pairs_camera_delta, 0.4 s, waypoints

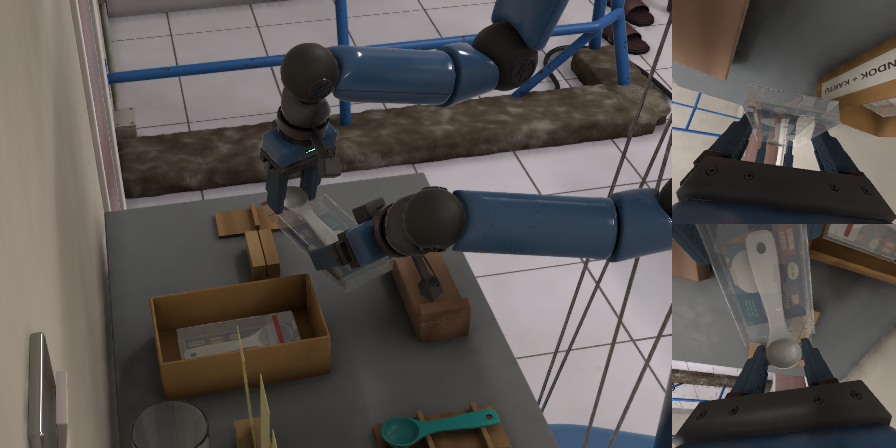R -63 -41 1597, -13 69 71, -80 35 -49, 47. L 14 30 1527, -46 16 87, -79 37 -49, 82. Base. Camera 1025, -1 -81 -59

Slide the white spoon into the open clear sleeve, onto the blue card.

R: position x=+4 y=+5 z=-3 rotation rx=-0.7 ry=+0.0 rz=+0.1 grip=+12 | L: position x=+0 y=+0 z=+0 grip=-2 | base forward=+0 left=+0 turn_left=+0.0
